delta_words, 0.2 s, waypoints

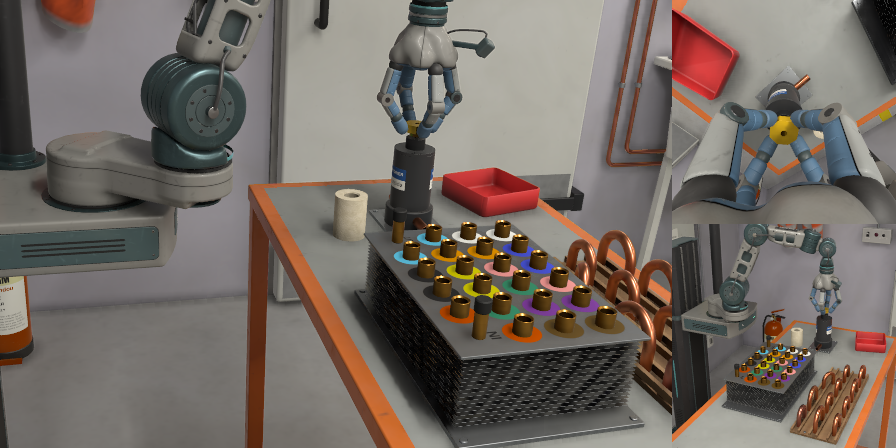R 151 355 1318, 0 100 0, -94 0 -33, 31, tips 0 -25 156, 25 0 157, 0 25 157, -25 0 156. Base. Camera 531, 2 38 93, 100 -6 0

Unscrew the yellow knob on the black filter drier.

R right 0 cw 1 close 14t500499500i499500500m500499500r499500500 B500500500
